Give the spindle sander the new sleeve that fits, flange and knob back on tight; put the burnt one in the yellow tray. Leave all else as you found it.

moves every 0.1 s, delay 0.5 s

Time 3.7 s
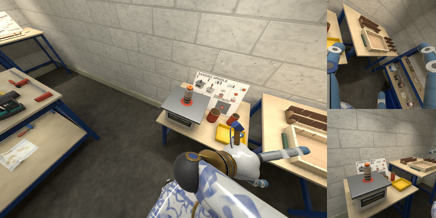C551 R574583276594528522530470409142t500418647i571541647m429541647e568537207

hold
B503503497
B510512490
B519523481
B527533473
B533539467
B536542464
B536542464
B533538467
B527532473
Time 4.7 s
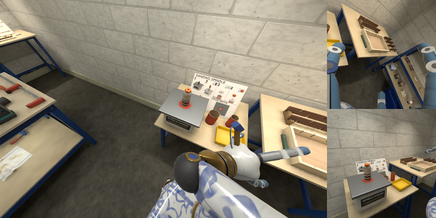C551 R574583276594527522530471409142t500418647i571541647m429541647e569537205

B519523481
B510512490
hold
hold
hold
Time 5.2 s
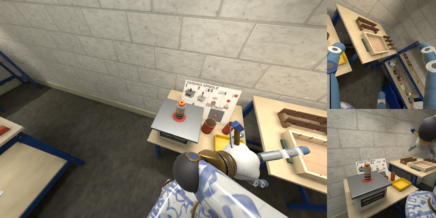C551 R574583276594527522530470409142t500418647i571541647m429541647e569537205

hold
hold
hold
Re497500497
Re493501493
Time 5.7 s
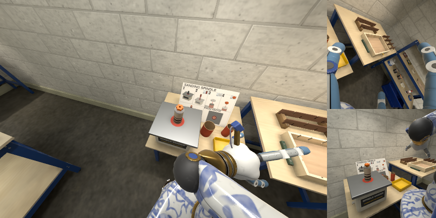C551 R574583276594527522530470409142t500418647i571541647m429541647e568537207

Re490501491
R498498503502498501500t500505500i496498500m504498500e491502489
R495496511507495504500t500510500i491495500m509495500e496504488
R490493521513490507500t500512500i490494500m510494500
R485490531519485509500t500510500i491495500m509495500
R481488537522481512500t500507500i491495500m509495500
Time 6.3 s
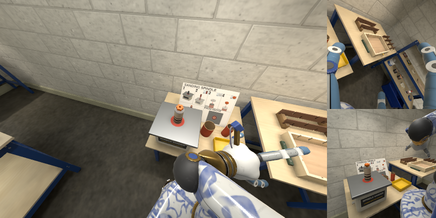C551 R574583276594527522530470409142t500418647i571541647m429541647e567537206

R478487539523478513500t500506500i491495500m509495500
R477486540523477513500t500505500i491495500m509495500e518509490
R474486540521476514500t500506500i491495500m509494500
R472487539518475515500t500507500i491494500m509494500
R471487537516474514500t500508500i491494500m509494500
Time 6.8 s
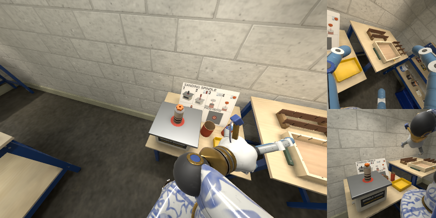C551 R570580286586530540545491411123t500430647i560535647m440535647e566539200

R470488536514473514500t500508500i490494500m510495500e518507499
R469489534511473513500t500508500i490494500m510495500e519505503
R469491532508472512500t500508500i490494500m510494500e517503507
R469494529504472511500t500508500i495497500m505497500e517501511
R469498527500472510500t500510500i495497500m505497500
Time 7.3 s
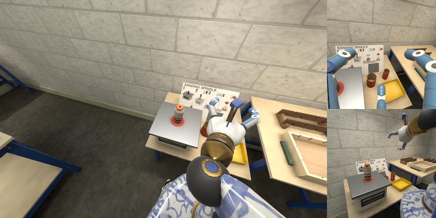C551 R555572309553525581572537442097t500440647i547528647m453527647e573542196

R469501526497472509500t500512500i496498500m504498500
R471506524493473506500t500503500i495497499m505497499
R473511524488474504500t500513497i481490494m519489494
R475513523483476501500t500504500i499500500m501499500e447476524
R479518522478479498500t500511497i491495497m509495497
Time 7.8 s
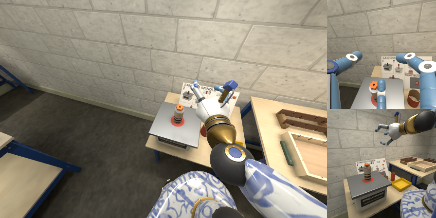C551 R536567328502517599578562488069t500452647i534519647m466520647e581544200

R484528520473483494500t500498501i509505502m491505502
R492534521468488489500
R499539520463494484500
R506539518462503481500
R512536516465509479500
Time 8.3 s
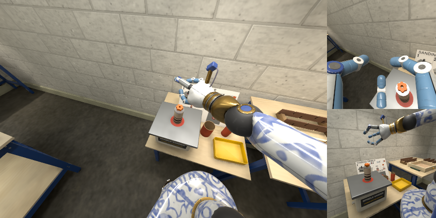C551 R519571341455532583571570511040t500467646i522513644m478512644e572536213

R515531513469513477500e466519563
R514527511473515477500
R510519507480513482500
R508513504487510487500
R504506502494505493500
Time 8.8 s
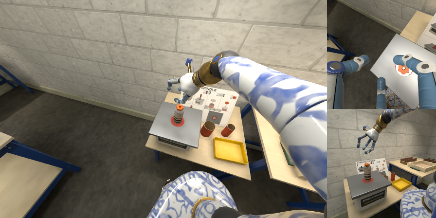C551 R516592351459583538585550483054t500465647i530517646m470517646e548532245

R500502501
hold
hold
R500503499500502500500t500503500i498499500m502499500
R500507498500505500500t500504499i496498499m504498499
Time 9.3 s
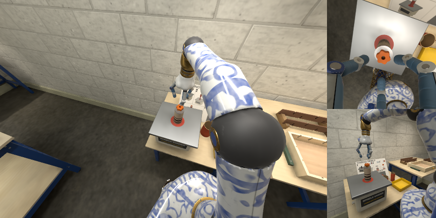C551 R524605355498600501586502449054t500465647i530517646m470517646e533543272

R500512497500509500500t500513496i484491495m516491495
R500516497500512500500t500502500i498499500m502499500
R500517497500512500500t500509498i489494497m511494497
R500516497501511500500t500494502i507504503m493504503
R500514497501509500500
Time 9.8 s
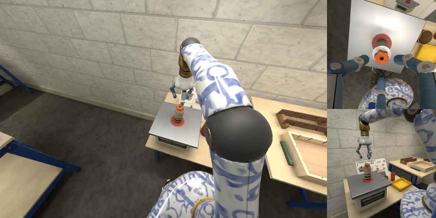C551 R524606355500600500585500447054t500465647i530517646m470517646e532544274

R500513498500506500500
R500512499
R500511500
R500506500
hold
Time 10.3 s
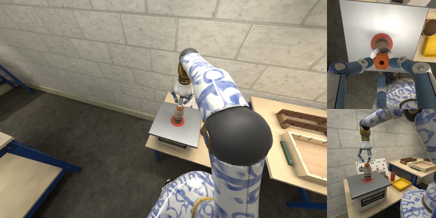C551 R524615353500600500572500431032t500474645i520512644m480512644e531543272

hold
Rt500505500i495497500m505497500
Rt500511500i491495500m509495500
Rt500507498i490494496m510494496
Rt500499500i499499500m501499500
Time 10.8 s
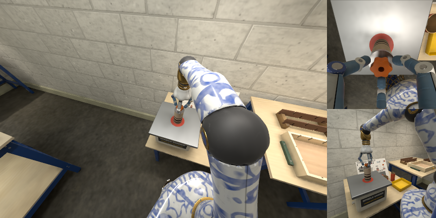C551 R524621353500600500569500427048t500468646i528516647m472516647e531544273

Rt500511495i485491493m515491493
Rt500524489i472483483m528484483
Rt500533482i462478471m538478471
Ri463478472m537478472
Rm536478473
Rt500531483
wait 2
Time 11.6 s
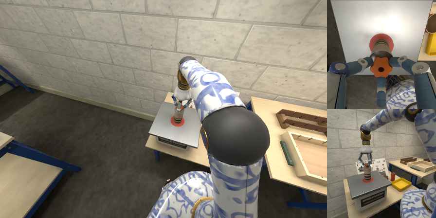C551 R524621353500600500569500427035t500474646i522513646m478513646e531544273

hold
hold
R501498500
R501497500
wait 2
R500497500500478500500i465476473m535477473
R500497500500456500500
R500496500500449500500
R500496500501448500500
R500496500501449501500
R500495500500450500500
R500495500500449500500
R500495499500449500500i467474473m537480473
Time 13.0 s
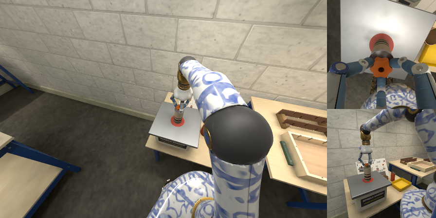C551 R524621353500600500589500454034t500474645i520514646m478512646e532544273

R500495499500450500500
R500495499500450500500
R500495499500450501500
R500495499500450501500
R500495499500450500500
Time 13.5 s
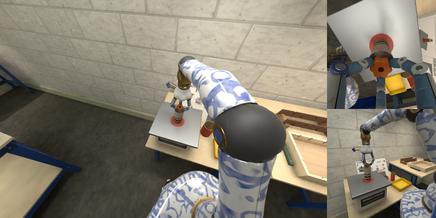C551 R525621353500600500587500549034t500474645i520514646m478511646e537543273

R500495499500449500500
R500495499500449500500e503499500
R500495498500449500500
R500495498500450500500
R501495499500450500500
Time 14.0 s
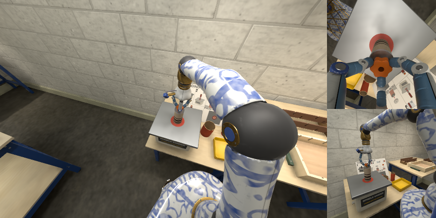C551 R525621353500600500509500600034t500474646i521513646m479512646e541543274

R501495499500450500500
R501495498500450500500i465474472m535478474
R501495499500450500500
R501495499500449500500
R501495499500450500500
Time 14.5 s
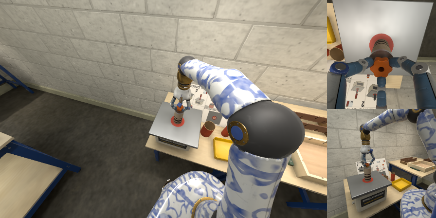C551 R524621353500600500423500563034t500474645i522513646m479512646e544543275

R501495499500450500500
R501495499500449500500
R501495500500453500500
R501495500500471500500
hold
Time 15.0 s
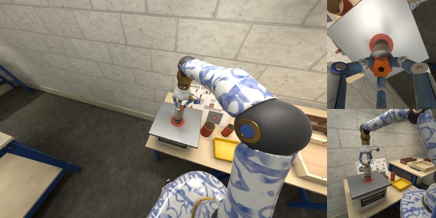C551 R524621353500600500404500471034t500474645i522513646m479512646e548543276

hold
hold
Rt500517493i481485489m521488489
Rt500499500i499500500m501500500
Ri501500500m499500500
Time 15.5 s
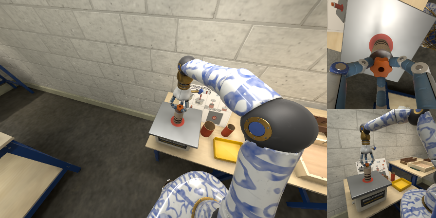C551 R524620353500600500456500410034t500474645i522512646m478512646e552544277

Rt500499500i501500500m499500500
Rt500499499i501500499m499500499
Rt500498500i502501499m499500499
Rt500497500i502501499m499500499
Rt500498500m499500499
Rt500501500
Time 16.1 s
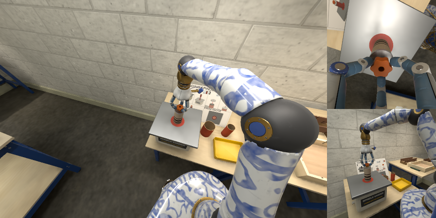C551 R525620353500600500457500409038t500472646i523514647m477513647e552544277

Rt500501500
R500499499500512500500i501501500m498501500
R500499499500534500500t500498501i502501501m498502501
R500500500500548500500
R500500500500552500500
R500500500500552500500t500499500
R500500500500553500500t500499500e489499497
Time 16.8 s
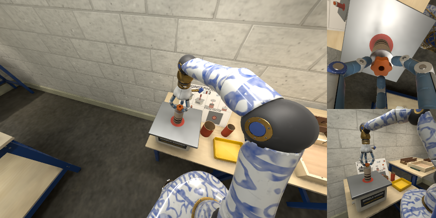C551 R525619353500600500454500411043t500471646i526515646m474514646e551544277

R500500500500552500500
R500499500500552500500
R501500500500553500500
R500500500500553500500
R499500500500552500500
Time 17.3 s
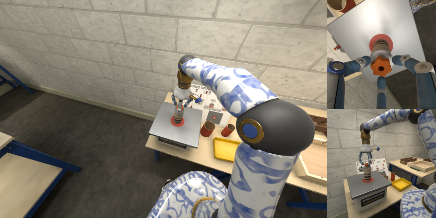C551 R525619353500600500402500483047t500469646i528516647m472516647e548543276

R500500500500553500500
R501500500500553500500
R500500500500552500500
R500500500500553500500
R500500500500552500500
